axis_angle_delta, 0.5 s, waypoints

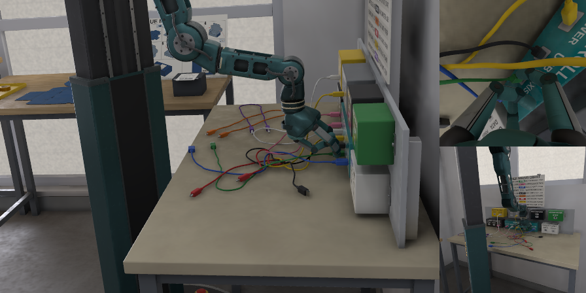R 410 284 40, 50 44 -75, 55 50 66, 23, tips 0 29 107, 14 8 150, -12 7 150. Base. Camera 1246 -815 554, -72 62 -33, 67 74 -7

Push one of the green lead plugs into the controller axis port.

position: 1.3 1.1 0.2; rotation: 0.42 -0.91 0.00 0.5; gripper: 0.8; thumb: 0.0 0.0 0.0; index: -1.7 -1.1 -1.1; middle: 1.7 -0.9 -1.1
base: 0.0 0.0 0.0
